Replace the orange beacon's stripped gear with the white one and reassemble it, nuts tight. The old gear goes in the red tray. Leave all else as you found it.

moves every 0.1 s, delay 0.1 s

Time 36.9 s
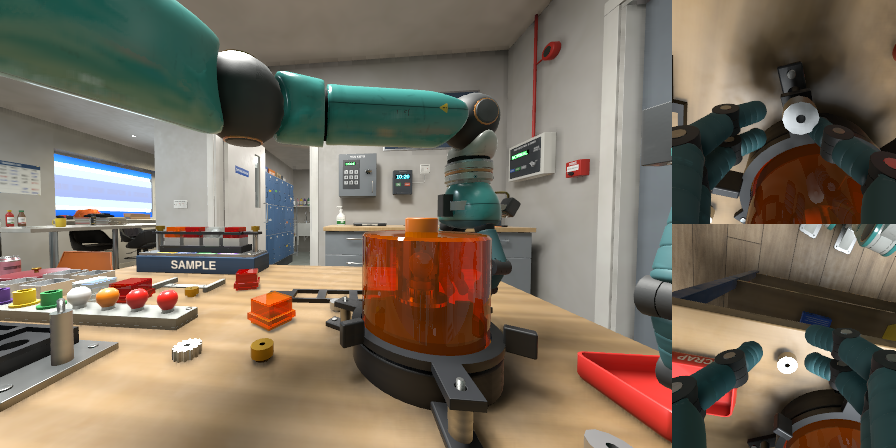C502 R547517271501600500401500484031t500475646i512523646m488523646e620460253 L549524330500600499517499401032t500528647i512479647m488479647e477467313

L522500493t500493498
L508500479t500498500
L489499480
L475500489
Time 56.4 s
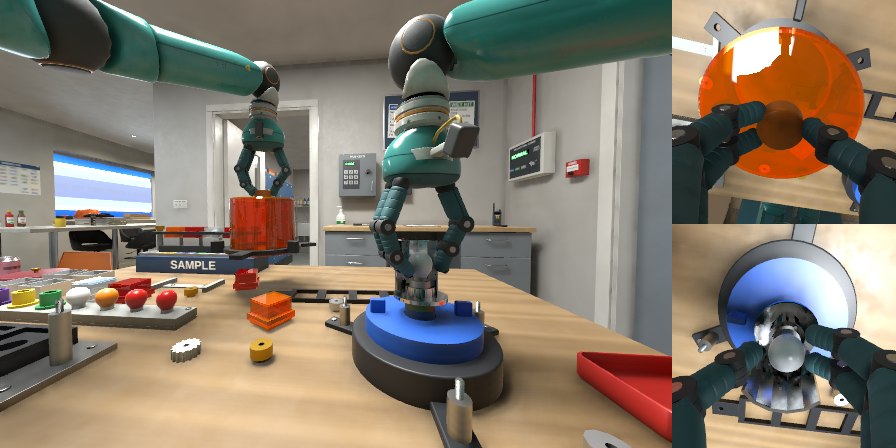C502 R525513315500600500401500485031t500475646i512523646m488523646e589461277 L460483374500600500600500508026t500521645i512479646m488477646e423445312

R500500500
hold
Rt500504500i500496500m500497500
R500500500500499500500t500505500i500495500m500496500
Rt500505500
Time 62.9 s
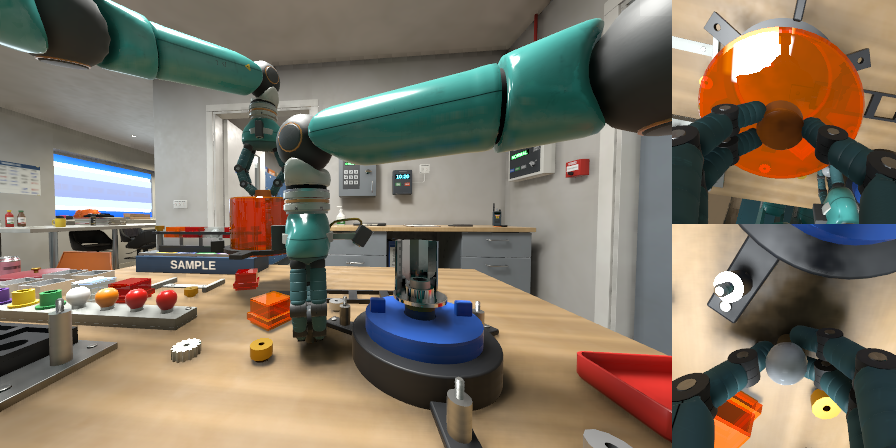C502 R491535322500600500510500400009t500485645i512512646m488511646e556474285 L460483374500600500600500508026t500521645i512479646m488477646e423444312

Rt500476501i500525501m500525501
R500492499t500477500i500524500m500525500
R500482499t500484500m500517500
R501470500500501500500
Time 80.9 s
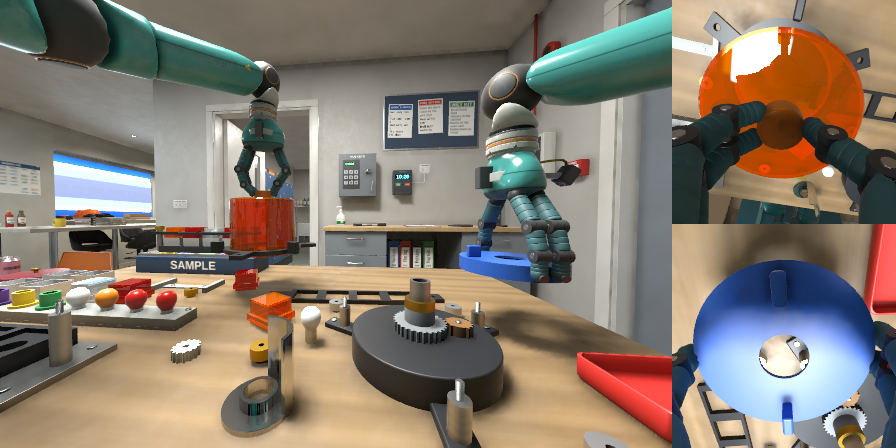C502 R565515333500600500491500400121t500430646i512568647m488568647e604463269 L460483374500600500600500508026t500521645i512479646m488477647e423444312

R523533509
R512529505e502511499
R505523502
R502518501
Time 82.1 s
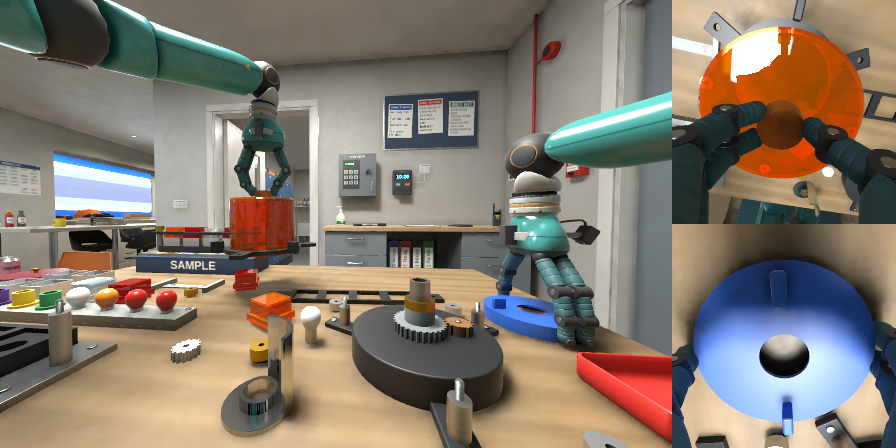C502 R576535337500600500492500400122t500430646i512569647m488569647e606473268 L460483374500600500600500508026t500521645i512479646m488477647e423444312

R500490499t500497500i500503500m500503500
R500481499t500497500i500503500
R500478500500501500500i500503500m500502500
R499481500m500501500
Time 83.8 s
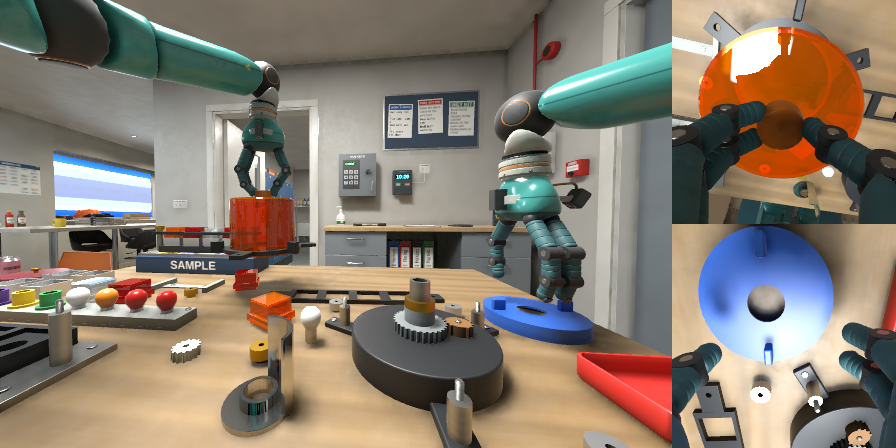C502 R568522333500600500496500400087t500445646i512549647m488548647e606467268 L460483374500600500600500508026t500521645i512479646m488477647e423444312

R478496488499496500500t500508500i500489500m500489500
R477497488499496501500t500509500i500489500m500489500
R477497489500495501500t500509500i500495500m500495500
R478498488500495500500t500509500i500495500m500495500
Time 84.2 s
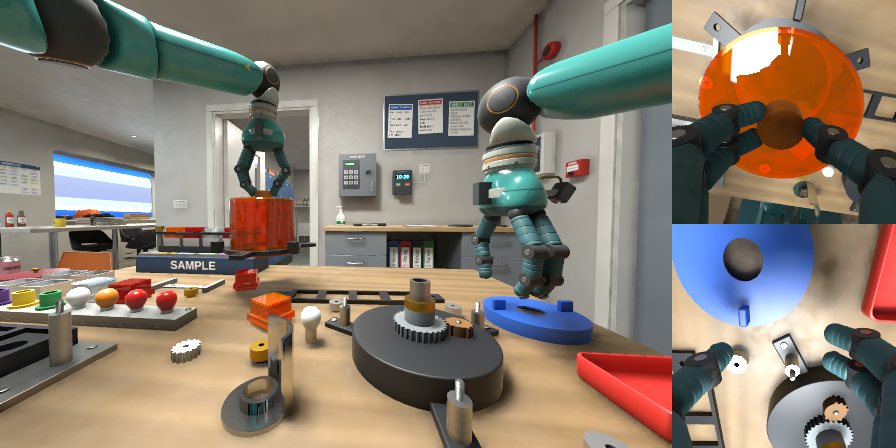C502 R559520328500600500502500400064t500454646i512536647m488535647e605465268 L460483374500600500600500508026t500521645i512479646m488477647e423444312

R478498488500496500500t500509500
R477497488500496500500t500501499i500497499m500497499
R477497489500496500500t500504499i500494499m500494499
R478498489500496500500t500501500i500499500m500499500
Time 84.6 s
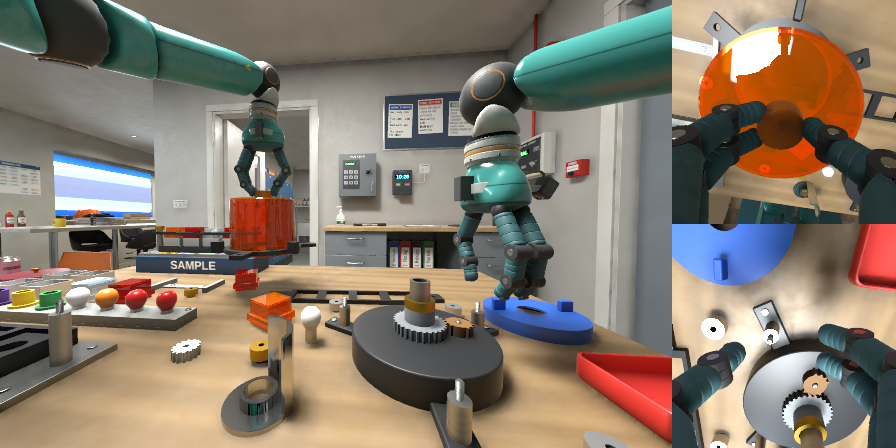C502 R550519323500600500508500400053t500462646i512533647m488532647e603465270 L460483374500600500600500508026t500521645i512479646m488477647e423444312

R479498489499496500500t500506500i500497500m500497500
R481498490499496500500t500503500i500502500m500502500e493495504
R484498492500497500500t500503500
R487499493500497500500t500501500
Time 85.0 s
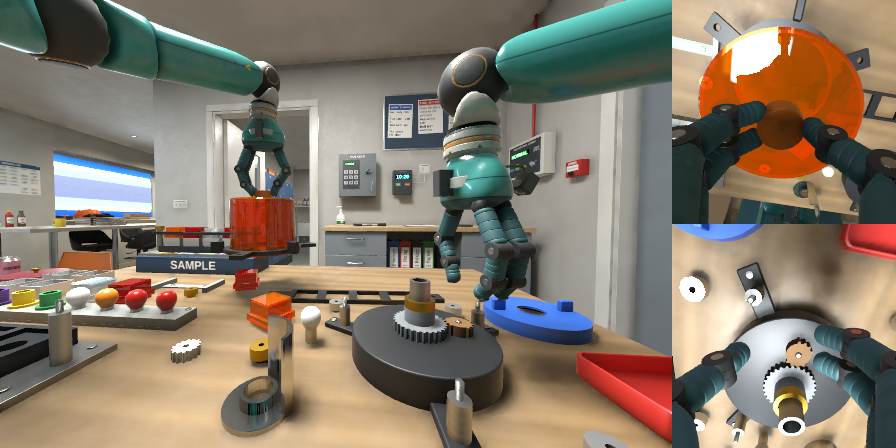C502 R541518319500600500514500401047t500466645i512530647m488530646e600464272 L460483374500600500600500508026t500521645i512479646m488477647e423444312

R489501494
R492505496500499501500
R495508498500499501500
R498508499500499500500
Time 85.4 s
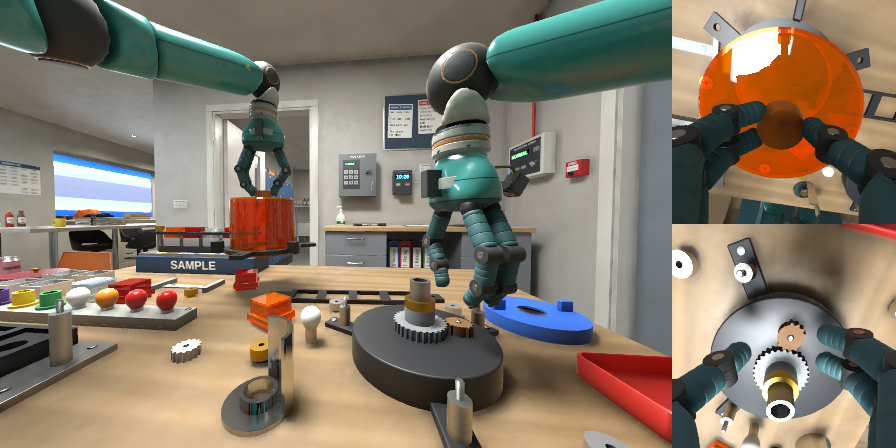C502 R536519316500600500517500401048t500467645i512532646m488532646e598464273 L460483374500600500600500508026t500521645i512479646m488477647e423444312

R500506499
hold
hold
hold
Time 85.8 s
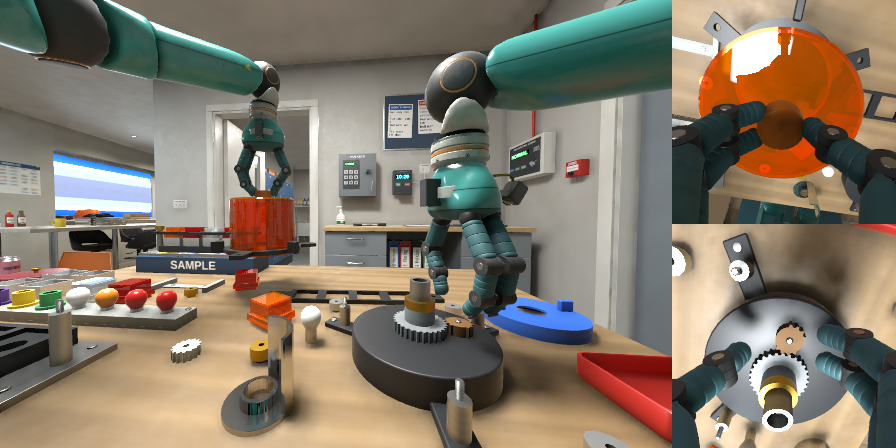C502 R536521316500600500518500402048t500467645i512532646m488532646e598465273 L460483374500600500600500508026t500521645i512479646m488477647e423444312

R499508499t500505500i500495500m500495500
R498515498
R499517498t500505500
R500514499t500505500i500495500m500495500
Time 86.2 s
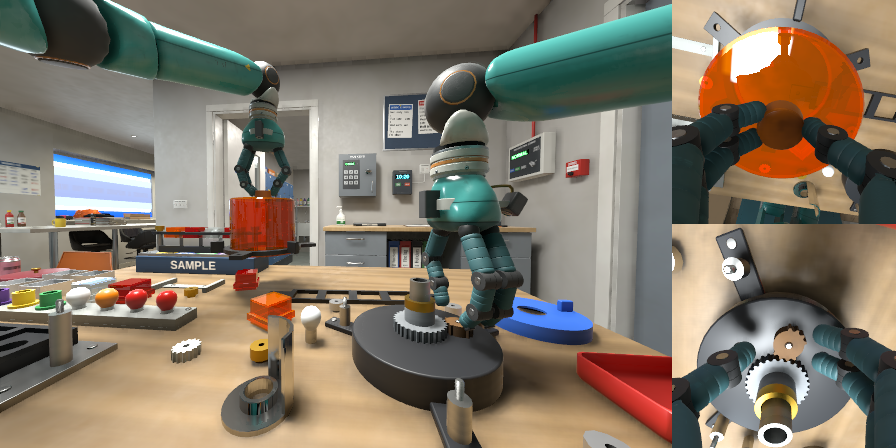C502 R536525315500600500518500402040t500471645i512528646m488528646e598467273 L460483374500600500600500508026t500521645i512479646m488477647e423444312

R500509500t500505500i500495500m500495500
Rt500505500i500495500
R500500500t500505500i500495500m500496500
Rt500505500i500495500m500496500
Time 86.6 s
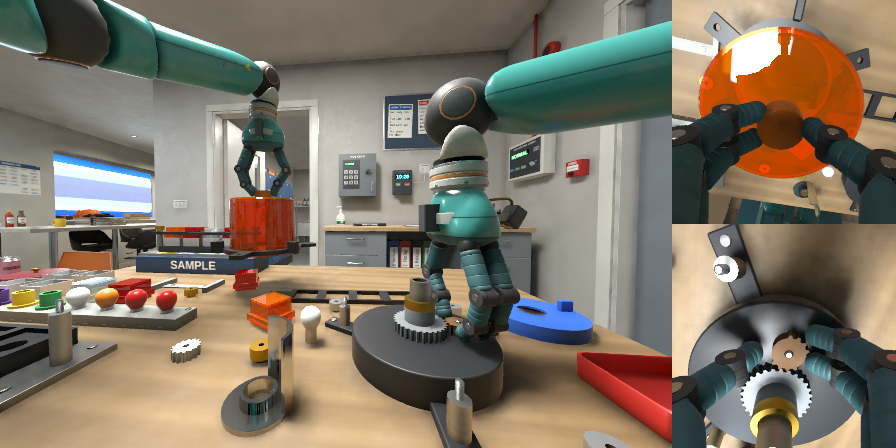C502 R536528315500600500518500402029t500476645i512523646m488523646e598469273 L460483374500600500600500508026t500521645i512479646m488477647e423444312

Rt500505500i500495500m500496500
Rt500505500i500495500m500496500
Rt500505500i500495500m500501500
R500500500t500501500i500499500m500499500
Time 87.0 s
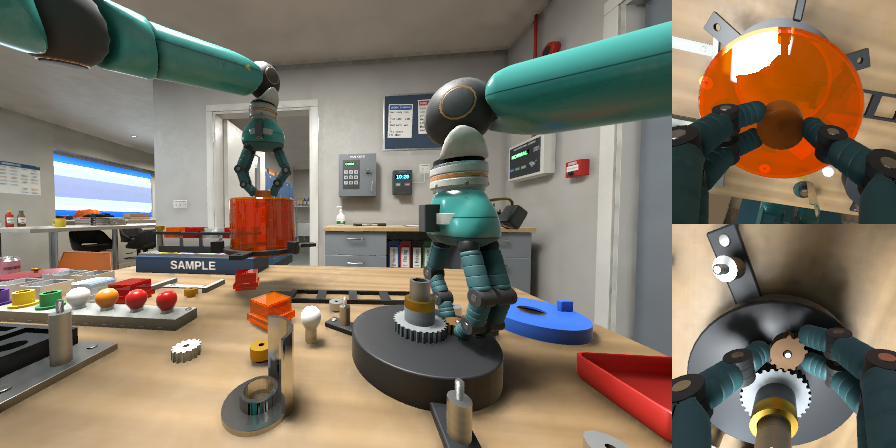C502 R536528315500600500518500402021t500481646i512518647m488520647e598469273 L460483374500600500600500508026t500521645i512479646m488477647e423444312

Rt500506497i500496498m500495498
Rt500511495i500492497m500490497
Rt500510496
Ri500492497
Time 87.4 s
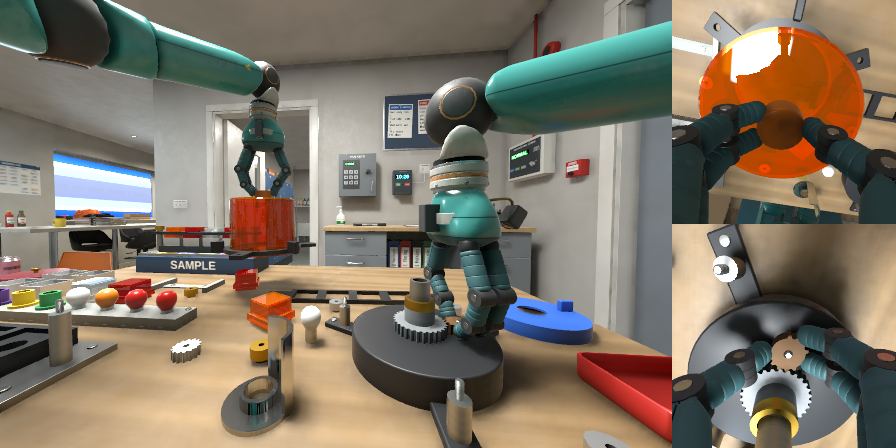C502 R536528315500600500518500402019t500483645i512518646m488520646e598469273 L460483374500600500600500508026t500521645i512479646m488477647e423444312

R500498500
R500491500t500510496i500491497m500491497
R500482500
R501477499500501500500t500511496
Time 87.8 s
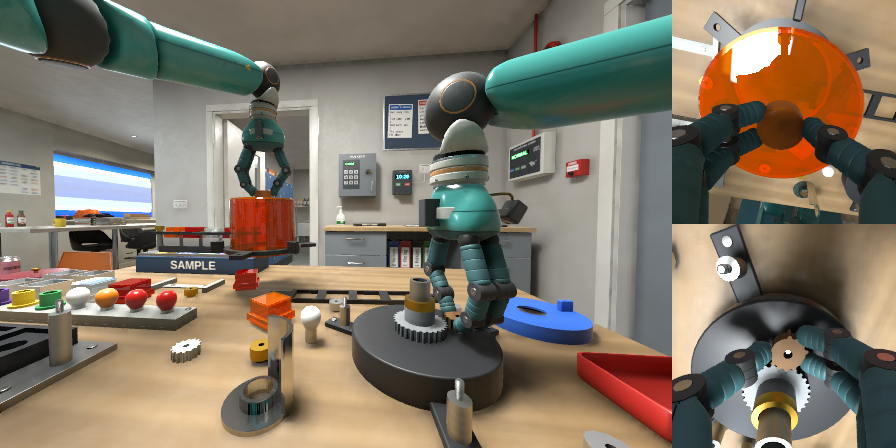C502 R536526315500600500518500402018t500483645i512517646m488519646e598468273 L460483374500600500600500508026t500521645i512479646m488477647e423444312

R502477498500504500500m500490497
R507485496500511500500e506488495
R513494493500518500500i500491497
R518499490500525500500t500512496
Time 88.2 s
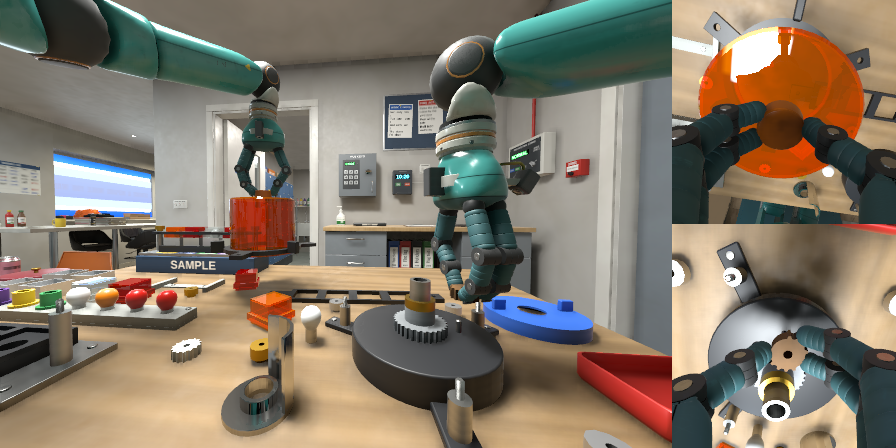C502 R538518314500600500507500400018t500483645i512517646m488519646e599463272 L460483374500600500600500508026t500521645i512479646m488477647e423444312

R521501488500531500500t500512495i500490497
R523503488500533500500m500489497
R524502488500534500500t500513495
R524502487500534500500e520496481
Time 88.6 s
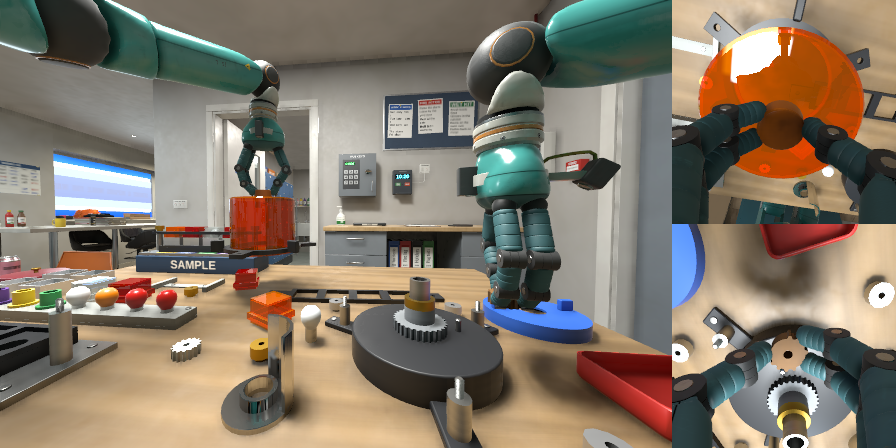C502 R547518310500600500463500407018t500483645i512517646m488519646e607462267 L460483374500600500600500508026t500521645i512479646m488477647e423444312

R523502487501534500500e520496480
R523503487501534500500i500489496m500488496e518498481
R523504487500534500500e517499481
R523504488500534500500e516496480
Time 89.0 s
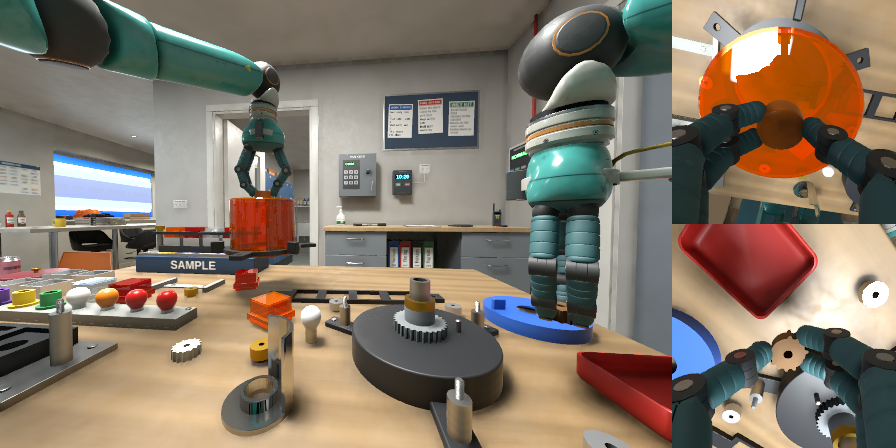C502 R557520304500600500422500437018t500483645i512517646m488519646e615462259 L460483374500600500600500508026t500521645i512479646m488477647e423444312

R523505488500533500500
R523506487500533500500
R523505488500534500500 Lt500481492i500516494m500517494
R522505488500532500500
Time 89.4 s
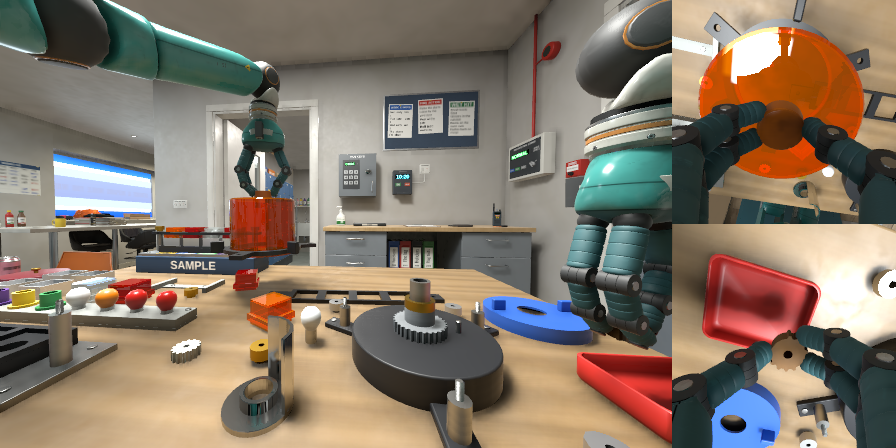C502 R567522299500600500402500482018t500483645i512517646m488519646e622461250 L460483374500600500600500508026t500521645i512479646m488477647e423444312

R519505490500527500500
R513507493500519500500
R507509496500511500500
R503506498
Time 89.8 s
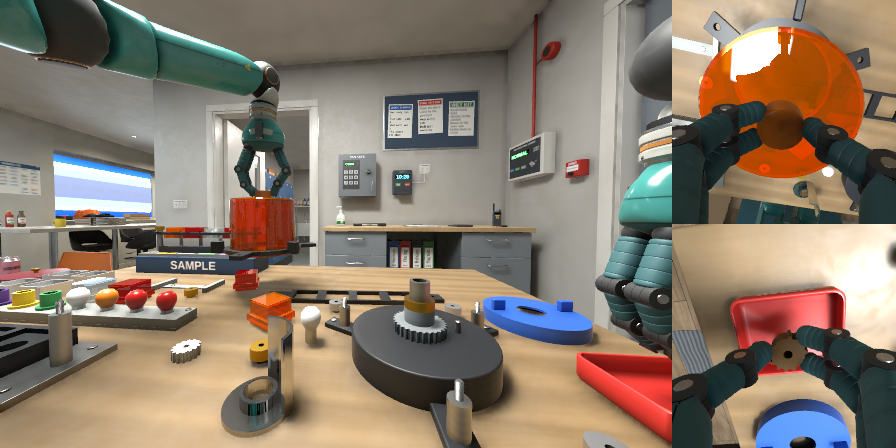C502 R574525296500600499401500517018t500483645i512517646m488519646e627461243 L460483374500600500600500508026t500521645i512479646m488477647e423444312

R501502499500501500500
hold
hold
hold
R500506501
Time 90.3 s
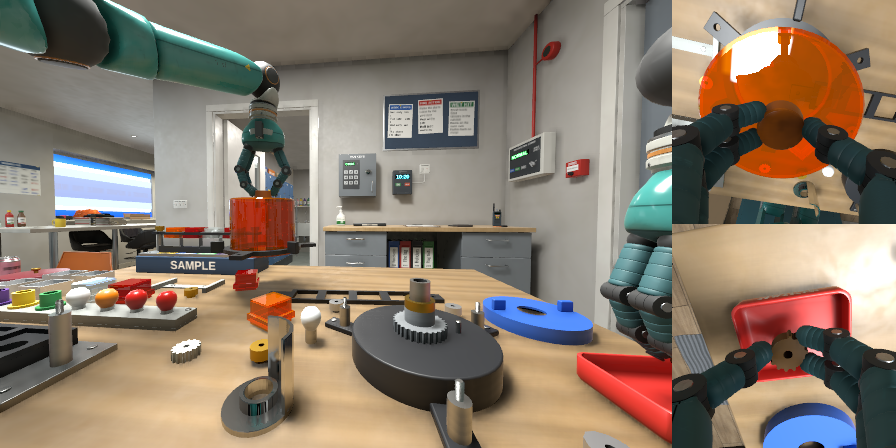C502 R575526295500600499402500519018t500483645i512517646m488519646e627462242 L460483374500600500600500508026t500521645i512479646m488477647e423444312

R500512502
R500515502
R500514501
R500513500
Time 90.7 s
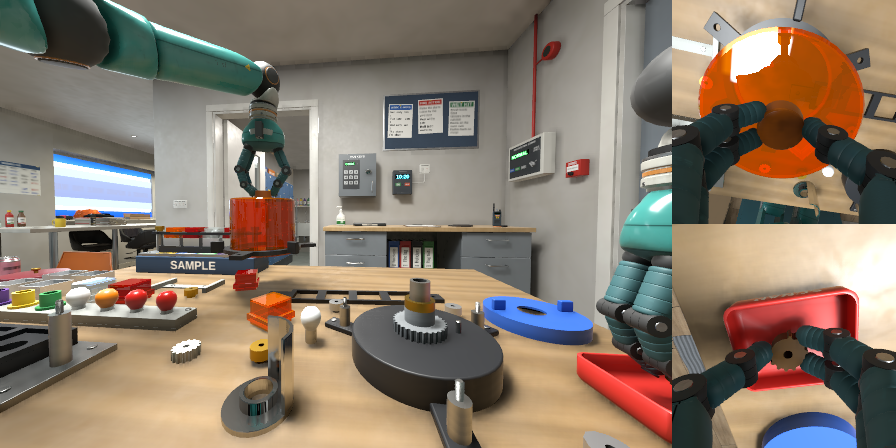C502 R575531296500600499402500519018t500483645i512517646m488519646e627464243 L460483374500600500600500508026t500521645i512479646m488477647e423444312

R500511500501500500500
R500507500
hold
hold
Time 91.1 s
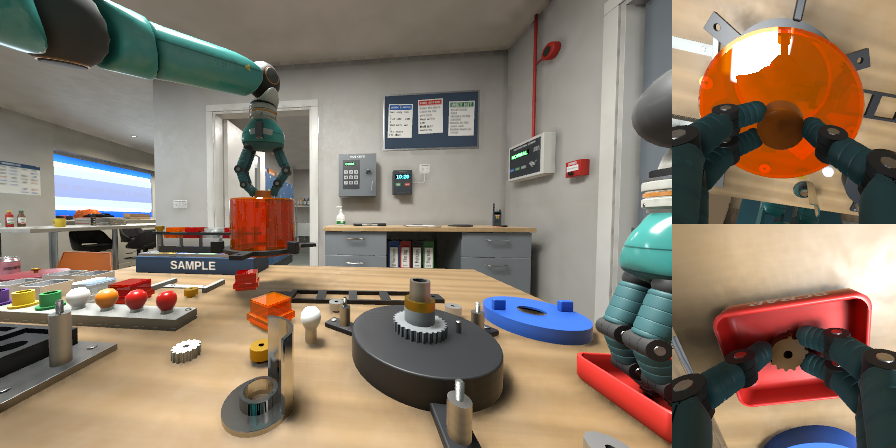C502 R575535296500600500402500519018t500483645i512517646m488519646e627466243 L460483374500600500600500508026t500521645i512479646m488477647e423444312

hold
Rt500507497i500495498m500494498
R500500500500499500500t500499500i500499500m500499500
Rt500498500i500501500m500502500
R500498500t500498500i500503500m500503500
R500490500t500497500i500504500m500504500e499491500
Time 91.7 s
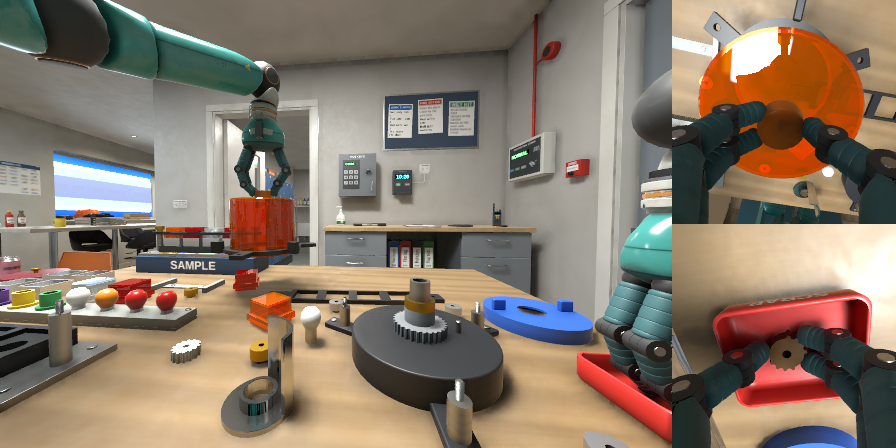C502 R575535296500600500402500518021t500481645i512518646m488520647e627466243 L460483374500600500600500508026t500521645i512479646m488477647e423444312

R499480500t500492500i500509500m500508500
R495475501500499500500t500487500i500513500m500512500
R489474502500496500500t500489500m500509500
R477480504499489500500t500493500
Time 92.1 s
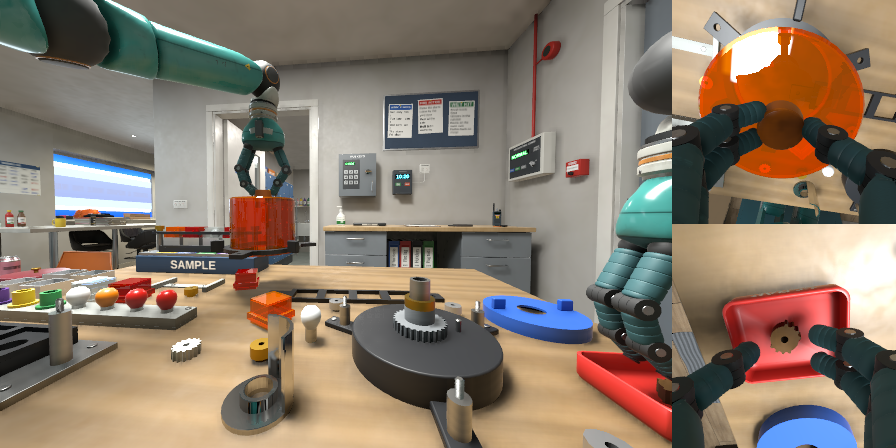C502 R573526297500600500401500517041t500471645i512528647m488530647e627462243 L460483374500600500600500508026t500521645i512479646m488477647e423444312

R465485506499483500500
R455486508500479500500
R451484509500477500500t500499500
R450484509500477500500e467491535
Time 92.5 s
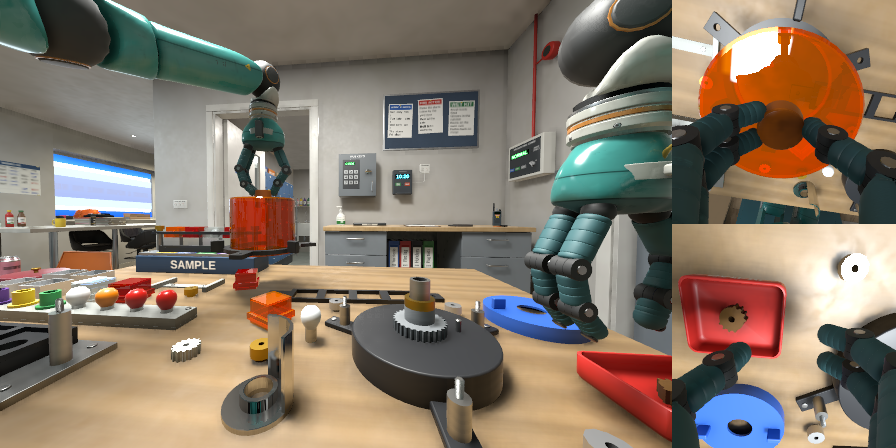C502 R557519299500600500400500491049t500467645i512533646m488533647e620460253 L460483374500600500600500508026t500521645i512479646m488477647e423444312

R449484509500477500500
R450484509500476500500
R450485509500476500500
R449487509500476500500
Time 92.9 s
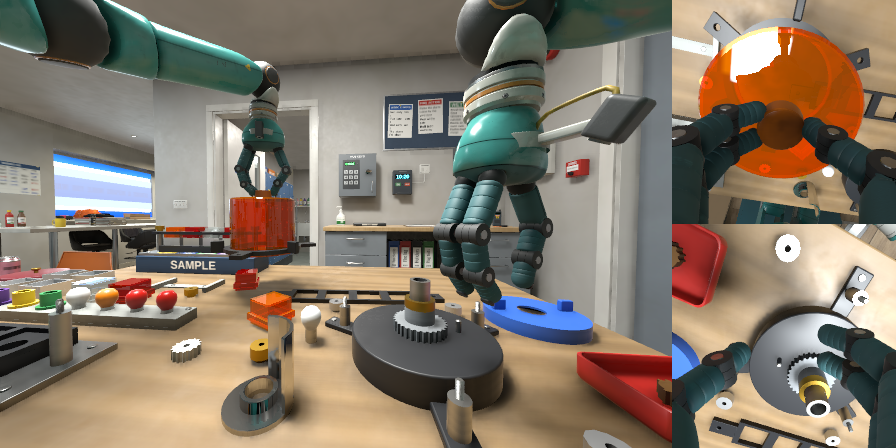C502 R536512302500600499410500457049t500466645i512533646m488533647e605457267 L460483374500600500600500508026t500521645i512479646m488477647e423444312

R449490509500476500500e456494524
R448496510500476500500e454495521
R447501510501475500500
R447504510501475500500
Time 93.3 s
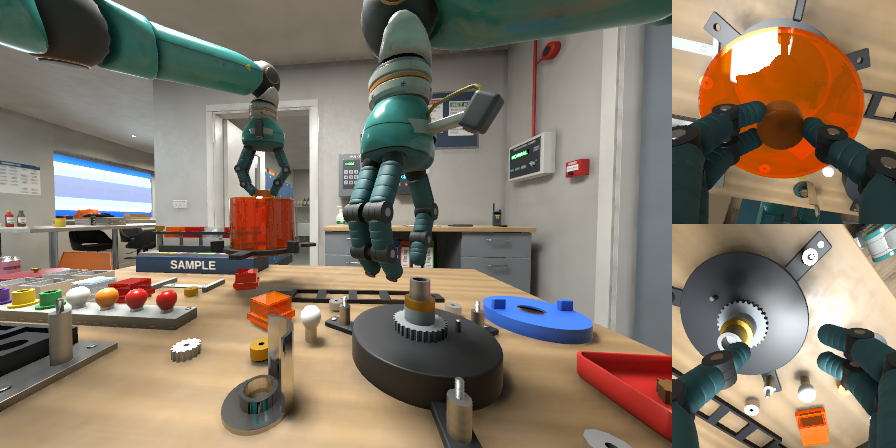C502 R516509305500600499427500431049t500466645i512533646m488533647e586455278 L460483374500600500600500508026t500521645i512479646m488477647e423444312

R448506509500475500500
R449507509500476500500
R448507509500476500500
R448507509500476501500e447503502
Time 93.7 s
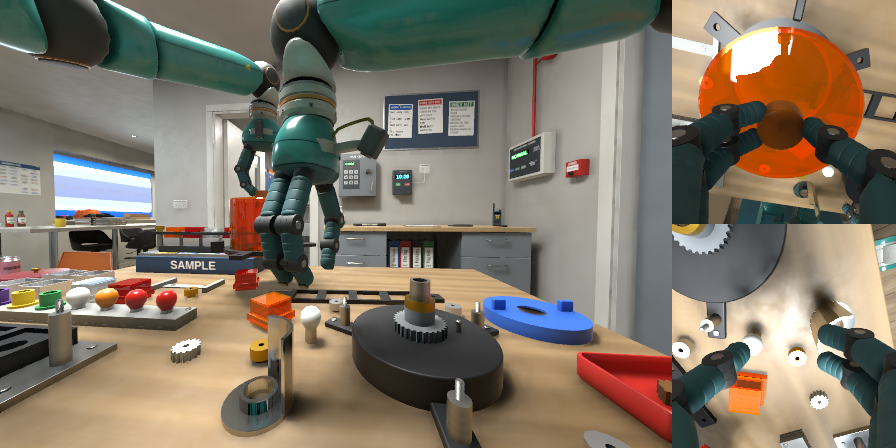C502 R493511309501600499457500410049t500466645i512533646m488533647e563458283 L460483374500600500600500508026t500521645i512479646m488477647e423444312

R448509510501475501500
R449514510501476500500
R452518509501477500500
R458522507500480500500
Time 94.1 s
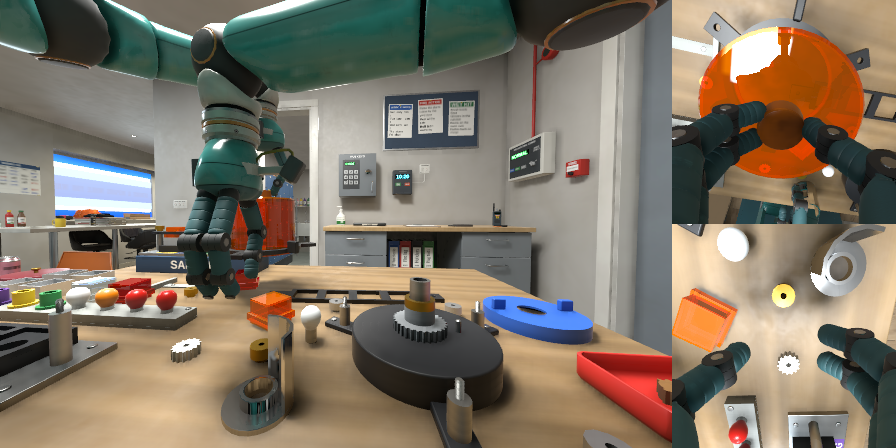C502 R469517313501600499496499400049t500466645i512533646m488533647e539461283 L460483374500600500600500508026t500521645i512479646m488477647e423444312

R466523507501483500500
R479521505501490501500
R491517502501496501500
R498510501
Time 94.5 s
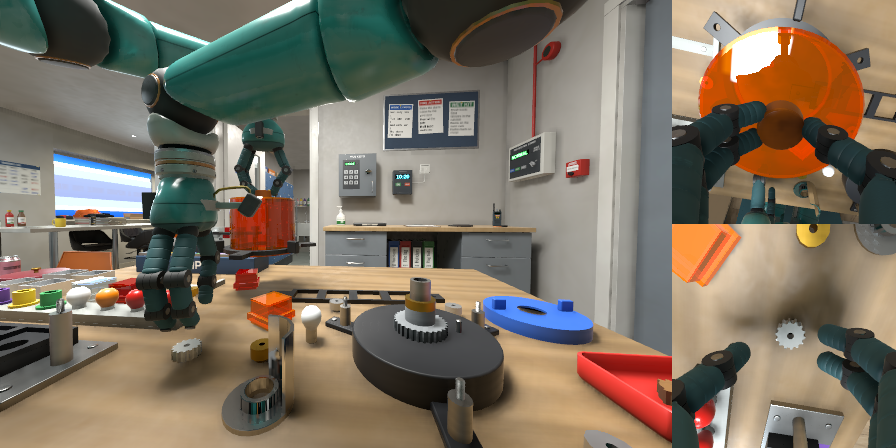C502 R456526315500600500516500401049t500466645i512533646m488533647e521467277 L460483374500600500600500508026t500521645i512479646m488477647e423444312

hold
R500500500500500500500
hold
hold
R500509498t500504500i500496500m500496500
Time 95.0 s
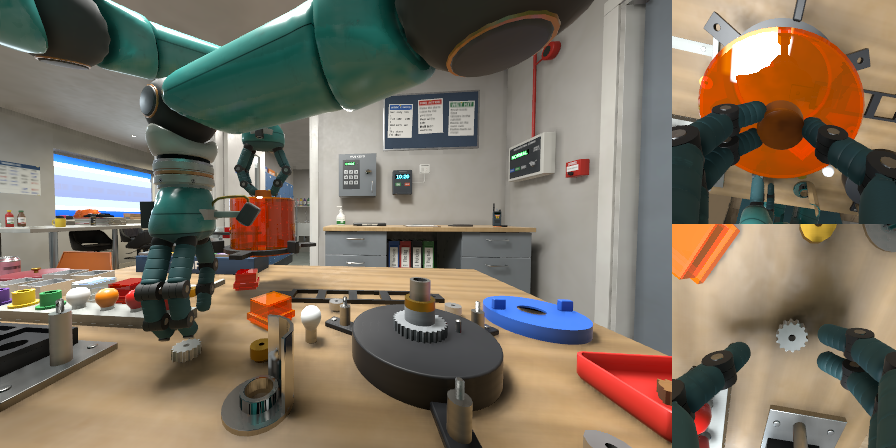C502 R456528315500600500517500401049t500466645i512533646m488533647e520469277 L460483374500600500600500508026t500521645i512479646m488477647e423444312

R499517497t500505500i500495500m500495500
R499520497m500495500
R499516498t500505500i500495500m500495500e500505500
R500509499t500505500i500495500m500495500
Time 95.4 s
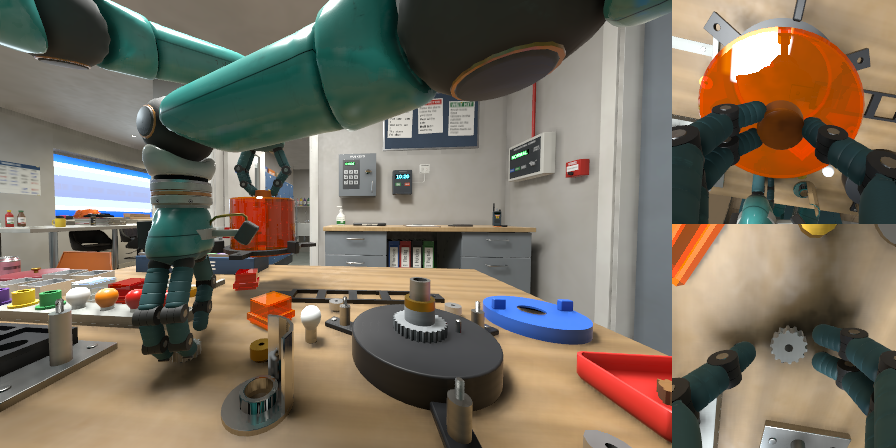C502 R456534314500600500517500401041t500471645i512528646m488528647e521472277 L460483374500600500600500508026t500521645i512479646m488477647e423444312

Rt500505500i500495500m500495500
R500500500t500505500i500495500m500495500
Rt500505500i500495500m500495500
Rt500505500i500495500m500495500
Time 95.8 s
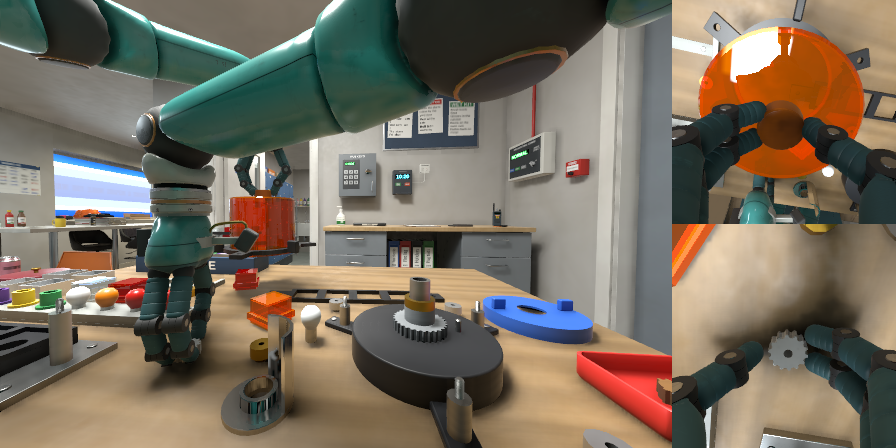C502 R456536314500600500517500401029t500477645i512522646m488522647e521472277 L460483374500600500600500508026t500521645i512479646m488477647e423444312

Rt500505500i500495500m500495500
Rt500505500i500495500m500495500
Rt500499500i500495500m500499500
Rt500503499i500499499m500497499
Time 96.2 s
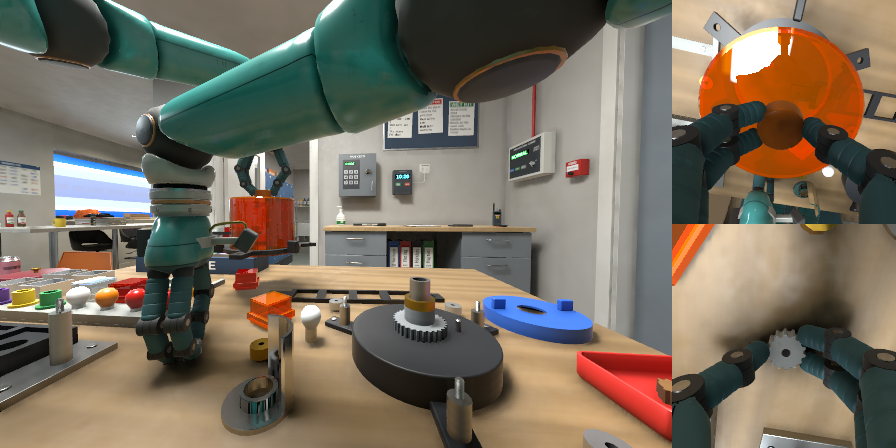C502 R456536314500600500517500401021t500481646i512518647m488519647e521472277 L460483374500600500600500508026t500521645i512479646m488477647e423444312

Rt500509497i500495498m500493497
Rt500515494i500492497m500489496
Rt500516494i500490497m500488496
R500499500i500489496
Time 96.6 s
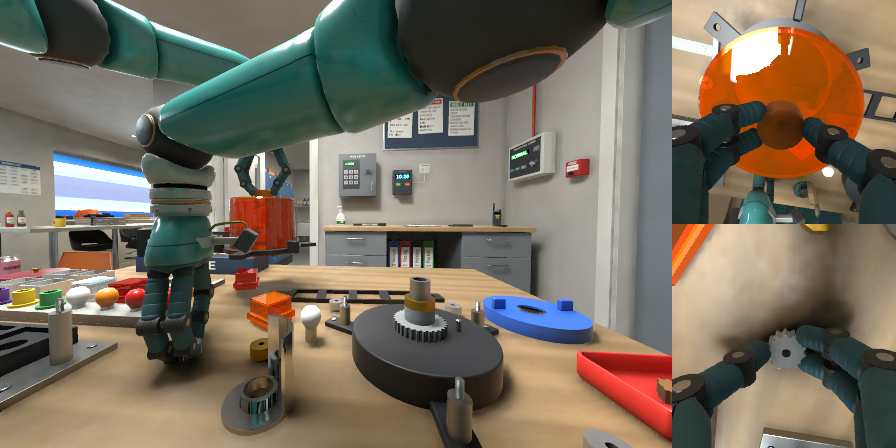C502 R456536314500600500517500401018t500482645i512517646m488518647e521472277 L460483374500600500600500508026t500521645i512479646m488477647e423444312

R500491500m500487496
R502481500
R511471499
R522466499
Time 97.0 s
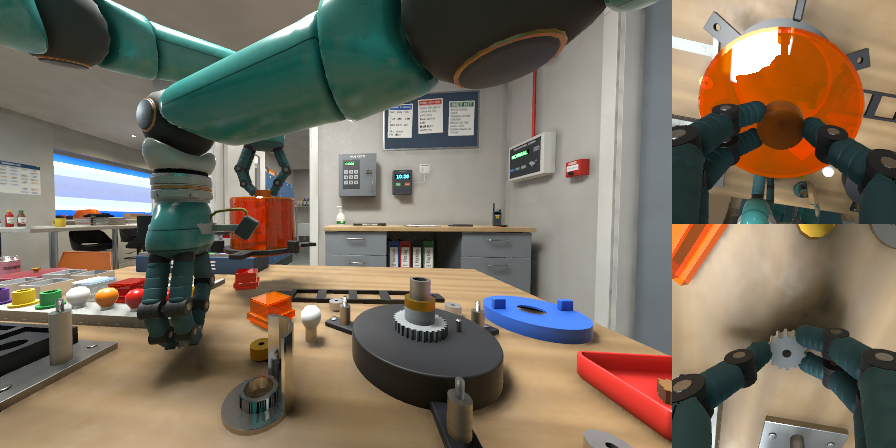C502 R456530314500600500517500401018t500483645i512516646m488518647e521470277 L460483374500600500600500508026t500521645i512479646m488477647e423444312

R533467500
R540471500
R546478499e550485509
R548484499
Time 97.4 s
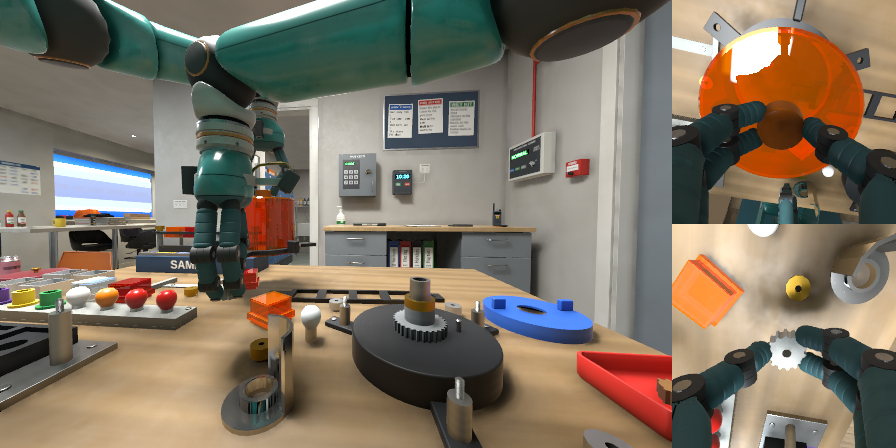C502 R471517314500600501517501401018t500483645i512516646m488518647e537463282 L460483374500600500600500508026t500521645i512479646m488477647e423444312

R550488499
R551491500
R552492500499500499500
R551492500e545495494
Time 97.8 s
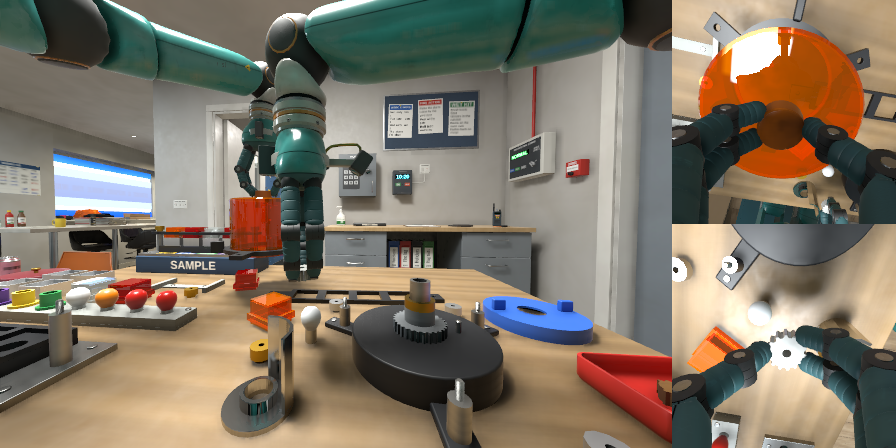C502 R493512315500600501517501401018t500483645i512516646m488518647e559460284 L460483374500600500600500508026t500521645i512479646m488477647e423444312

R550494499
R550497499499500500500
R550504500
R549510500
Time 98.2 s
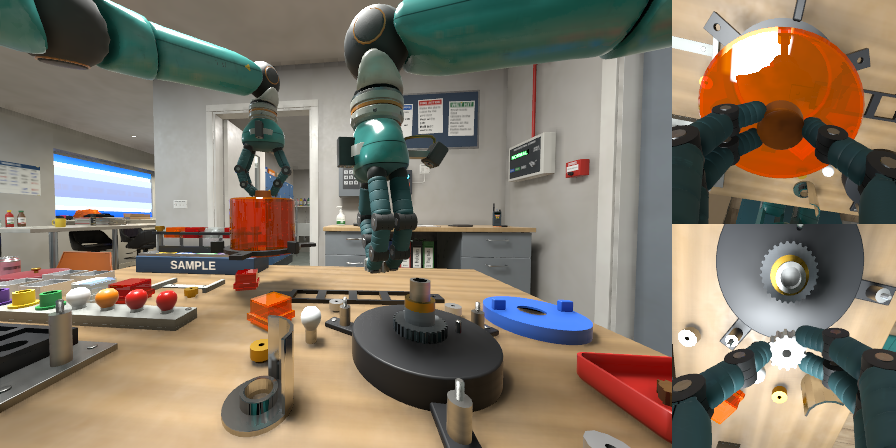C502 R515510315500600501517501401018t500483645i512516646m488518647e579459281 L460483374500600500600500508026t500521645i512479646m488477647e423444312

R545515500
R539518500499499500500e530508486
R528520500
R517521500
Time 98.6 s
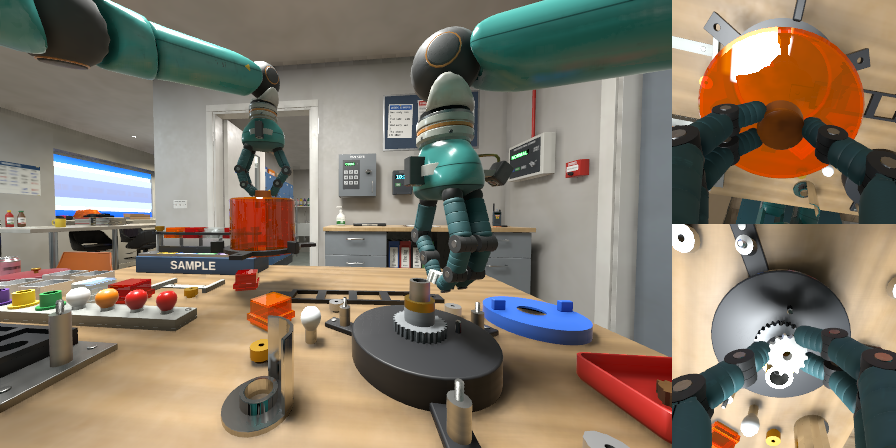C502 R533516315499600500518500402017t500483645i512515646m488518647e595463275 L460483374500600500600500508026t500521645i512479646m488477647e423444312

R507518501i500492497m500486495
R502514500
R500508499
hold
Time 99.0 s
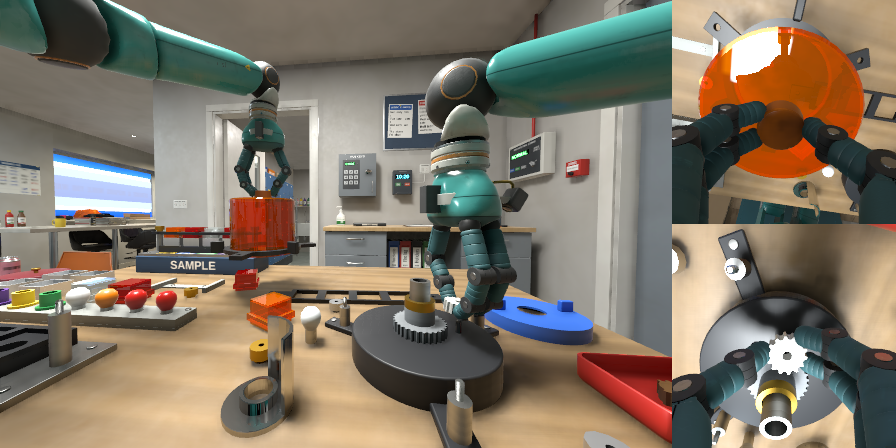C502 R536524315500600500518500402017t500483645i512515646m488518647e598467273 L460483374500600500600500508026t500521645i512479646m488477647e423444312

hold
hold
R499501500500500498500
R499502499499500494500
R499502499498500491500
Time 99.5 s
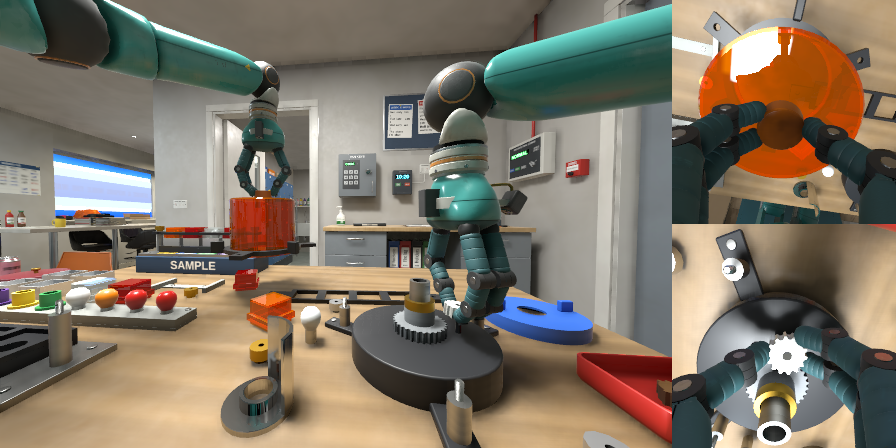C502 R536524315502600500518499402017t500483645i512515646m488518647e598467273 L460483374500600500600500508026t500521645i512479646m488477647e423444312

R499502500499500491500
R499503501499500493500
R499504500
R500504500
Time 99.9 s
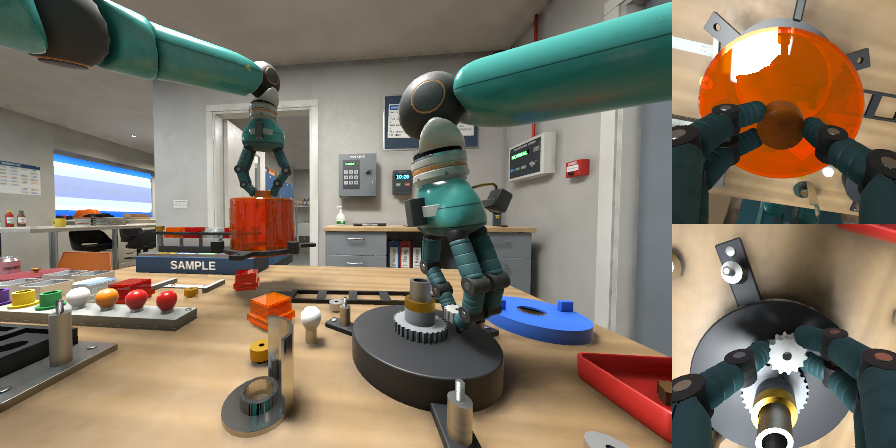C502 R535525315513599498518496402017t500483645i512515646m488518647e592466276 L460483374500600500600500508026t500521645i512479646m488477647e423444312

R500505500
R500505500
R500505500501500501500
R501504500501500502500
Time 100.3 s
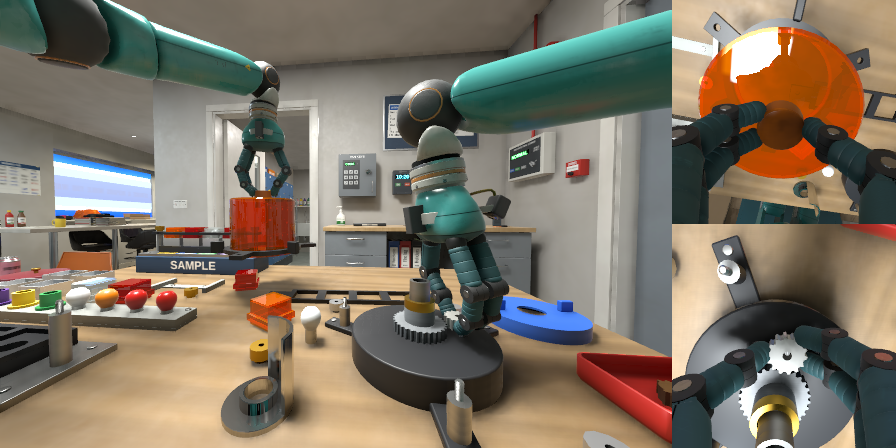C502 R535527315513599497518495402017t500483645i512515646m488519647e591467277 L460483374500600500600500508026t500521645i512479646m488477647e423444312

R501504500500500503500
R500503500500500502500
R500500500500500499500
hold
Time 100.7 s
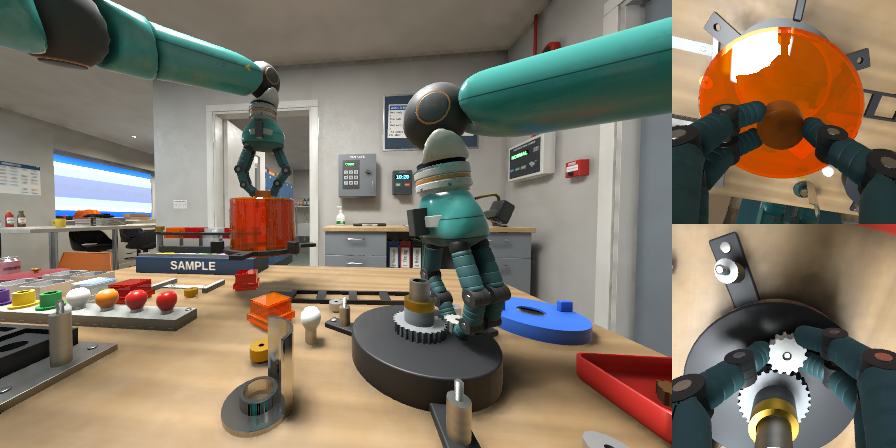C502 R535528315510599498518496402017t500483645i512515646m488518647e593468276 L460483374500600500600500508026t500521645i512479646m488477647e423444312

hold
hold
hold
hold
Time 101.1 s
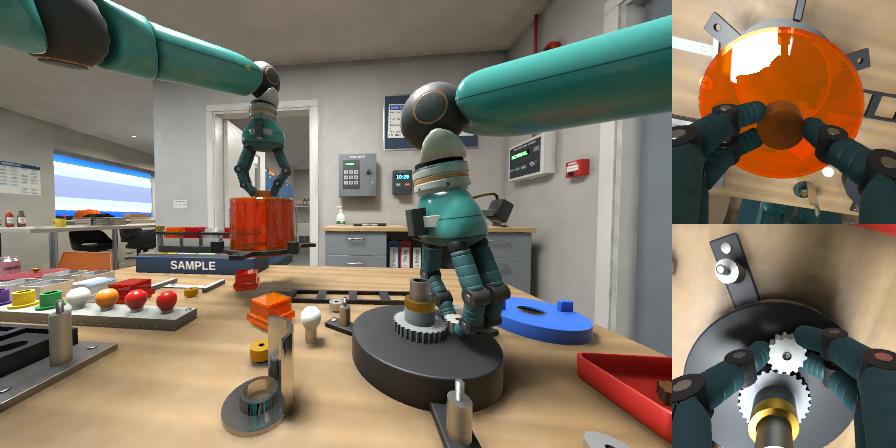C502 R535528315512599498518496402017t500483645i512515646m488518647e592468276 L460483374500600500600500508026t500521645i512479646m488477647e423444312

Rt500510496i500494498m500489496
R500500500500499500500t500504499i500498500m500496499
Rt500499500i500501500m500501500
Rt500498500i500502500m500502500
R500497500t500497500i500503500m500503500
